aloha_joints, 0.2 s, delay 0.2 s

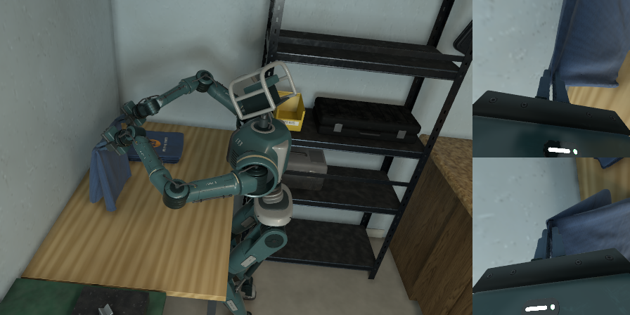R joints 120 17 -118 79 64 -69 -11, 676 -138 1139, 78 -28 -55, -58 1 -82, 6. L joints 89 31 -70 84 56 -60 -43, 681 97 1143, 79 -29 -54, -57 0 -82, 7. Torso joints 386. Base. Camera 151 1404 2025, -2 -83 -55, -99 -4 9
[1.548, 0.535, -1.228, 1.457, 0.974, -1.041, -0.757, 0.07, 2.090, 0.297, -2.067, 1.387, 1.115, -1.198, -0.197, 0.06, 0.386, 0.000, 0.000, 0.000]

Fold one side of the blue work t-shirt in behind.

[1.489, 0.591, -1.241, 1.570, 0.985, -1.087, -0.700, 0.07, 2.077, 0.318, -2.088, 1.495, 1.152, -1.225, -0.148, 0.04, 0.386, 0.000, 0.000, 0.000]
